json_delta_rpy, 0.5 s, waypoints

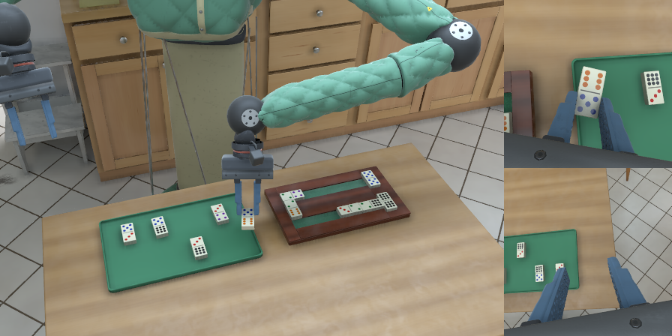R 740 -189 1164, 48 26 -84, 48 -88 0, 47. L 686 214 942, 48 4 -87, 7 -100 -1, 27. Camera 1547 277 1809, -76 -5 -65, -7 100 1

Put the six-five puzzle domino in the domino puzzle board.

{"right": {"position": {"x": 0.3, "y": 0.5, "z": -0.4}}, "left": {"position": {"x": -18.6, "y": 73.6, "z": 15.7}, "rotation": {"roll": 0.8, "pitch": -0.2, "yaw": -36.1}, "grip": 0.17}}
